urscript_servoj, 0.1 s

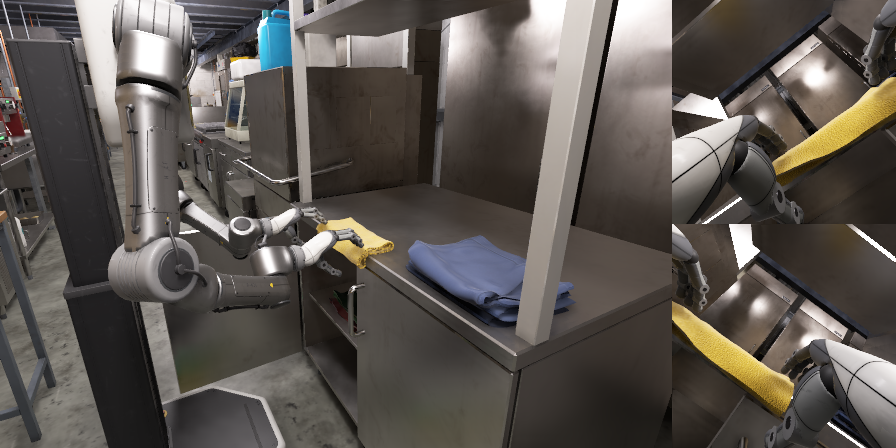R joints -13 23 -38 88 -113 -39 132, 467 -145 858, 78 4 -62, 62 3 79, 80, tips 11 3 133, 25 99 135, 7 99 135, -12 100 132. L joints -5 19 -53 83 -101 -54 121, 469 70 858, 79 -1 -61, -61 1 -79, 81, tips 11 -2 134, 25 -99 136, 6 -99 136, -11 -100 132. Torso joints 892. Base. Camera 19 -987 1280, 42 85 -32, 89 -45 -2
servoj([-0.2248, 0.4057, -0.6688, 1.5365, -1.9799, -0.6823, 2.3125]) # right
rq_move(58) # right
set_thumb([0.011, 0.003, 0.133]) # right
set_index([0.025, 0.099, 0.135]) # right
set_middle([0.007, 0.099, 0.135]) # right
set_ring([-0.012, 0.100, 0.132]) # right
servoj([-0.0887, 0.3291, -0.9269, 1.4505, -1.7582, -0.9353, 2.1065]) # left
rq_move(55) # left
set_thumb([0.011, -0.002, 0.134]) # left
set_index([0.025, -0.099, 0.136]) # left
set_middle([0.006, -0.099, 0.136]) # left
set_ring([-0.011, -0.100, 0.132]) # left
set_torso([0.892])
set_base([0.000, 0.000, 0.0000])

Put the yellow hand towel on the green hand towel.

servoj([-0.1976, 0.3980, -0.6675, 1.5054, -1.9756, -0.6790, 2.3220]) # right
rq_move(57) # right
set_thumb([0.011, 0.002, 0.133]) # right
servoj([-0.0664, 0.3206, -0.9213, 1.4198, -1.7529, -0.9281, 2.1198]) # left
rq_move(56) # left
set_base([0.000, 0.000, 0.0001])
